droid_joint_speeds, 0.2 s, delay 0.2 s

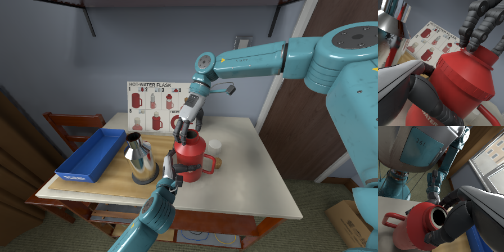R joints 131 33 -125 84 -24 75 90, 483 -147 222, 0 -1 -100, -50 87 0, 71, tips 15 4 125, 21 90 126, 4 89 126. L joints 28 5 -58 109 -28 -49 124, 484 -134 107, 36 -89 -27, -93 -38 -1, 96, tips 18 15 122, 23 -101 125, 6 -100 126. Torso joints 244. Base. Head -20 37. Camera 175 -29 512, 75 -27 -61, -34 -94 0

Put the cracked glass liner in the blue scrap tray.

[0.25, 0.20, -0.11, 0.51, -0.59, -0.66, 1.35, 0.26, 0.000, 0.000, 0.000, 0.000, 0.000, 0.000, 0.000, 0.000, 0.000, 0.01, 0.00, 0.00, 0.01, 0.01, -0.01, -0.01, 0.11, 0.000, 0.000, 0.000, 0.000, 0.000, 0.000, 0.000, 0.000, 0.000, -0.003, 0.000, 0.000, 0.00, 0.00, 0.00]
